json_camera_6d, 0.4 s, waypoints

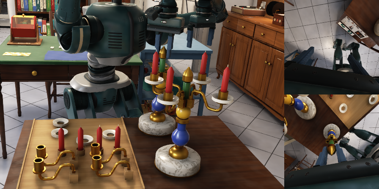R 70 -138 1090, -6 93 36, -93 -19 32, 27. L 249 -220 1415, -7 93 36, -82 16 -55, 110. Base. Camera 543, 7 -93 -36
{"right": {"position": [0.070, -0.138, 1.090], "rotation": [-0.370, 0.318, -0.873, -0.927, -0.188, 0.325], "gripper": 0.027}, "left": {"position": [0.249, -0.220, 1.415], "rotation": [0.568, 0.332, -0.753, -0.821, 0.155, -0.550], "gripper": 0.110}, "base": [0.000, 0.000, 0.000]}

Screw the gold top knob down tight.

{"right": {"position": [0.070, -0.137, 1.090], "rotation": [-0.632, 0.245, -0.735, -0.772, -0.283, 0.570], "gripper": 0.000}, "left": {"position": [0.248, -0.220, 1.415], "rotation": [0.568, 0.332, -0.753, -0.821, 0.156, -0.550], "gripper": 0.110}, "base": [0.000, 0.000, 0.000]}
